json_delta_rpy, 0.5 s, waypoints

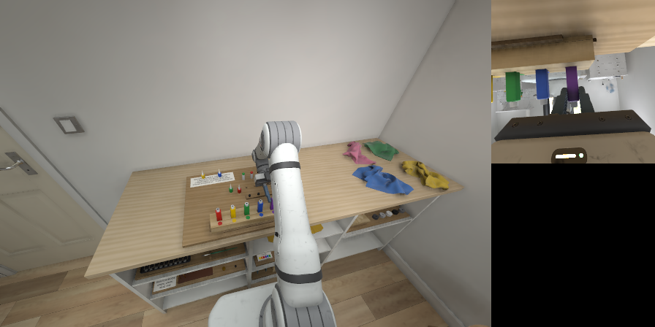R 446 -79 113, -90 -3 -42, 3 -100 0, 21. Base. Camera 8 133 679, 77 -16 -62, -20 -98 0

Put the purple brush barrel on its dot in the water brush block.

{"arm": {"position": {"x": 0.0, "y": 0.1, "z": -7.6}, "rotation": {"roll": 0.0, "pitch": -0.1, "yaw": 0.0}, "grip": 0.16}}
